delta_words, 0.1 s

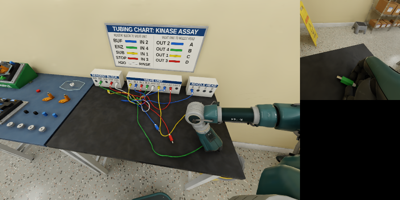R 290 540 227, 23 95 22, 53 7 -84, 4, tips 17 33 107, 18 61 107, 6 43 74, -10 40 66, -21 39 60. Base. Head -12 46. Camera 536, 0 72 69, 100 0 0

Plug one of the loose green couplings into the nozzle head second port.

R down 1 away 1 tipaway 0 close 3t500503498i500496499m500500500r500500499l500500500 B500500500
